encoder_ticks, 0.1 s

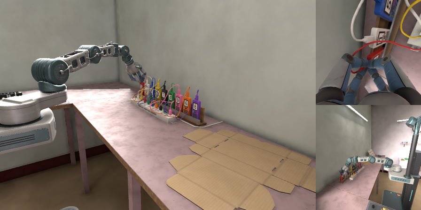R joints -32 -1 69 26 21 50 -132, 818 386 138, 57 9 -82, -68 61 -41, 1, tips 0 -11 152, 7 0 151, 0 8 152, -20 0 157. Torso joints 574. Base. Camera 77 -921 416, 54 79 -30, 83 -56 1
1679,2040,2837,2347,2291,2612,551,1,0,-11,152,7,0,151,0,8,152,-20,0,157,574,0,0,2048

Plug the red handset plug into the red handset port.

1680,2037,2824,2373,2286,2598,559,0,0,15,133,-28,0,117,0,-29,116,29,0,113,574,0,0,2048
